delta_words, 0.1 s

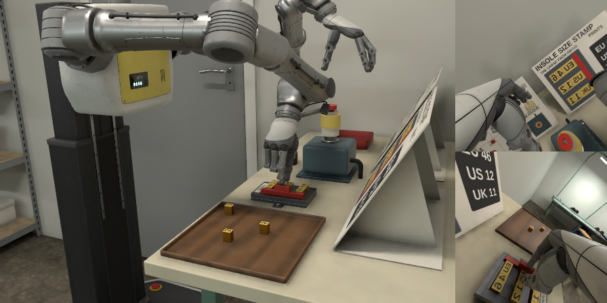R 126 375 1050, -2 100 -5, -48 -5 -88, 6, tips 16 35 134, 17 66 135, 7 46 78, -11 43 71. L 321 131 1256, 0 100 0, -88 0 47, 104, tips 9 10 133, 25 -112 135, 6 -113 135, -11 -113 131. Base. Camera 435, -1 28 96, 100 4 0

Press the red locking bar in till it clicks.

R right 1 down 1 tipaway 1 open 1t500500500i500500501m500501501r500500500 L right 2 near 1 B500500500
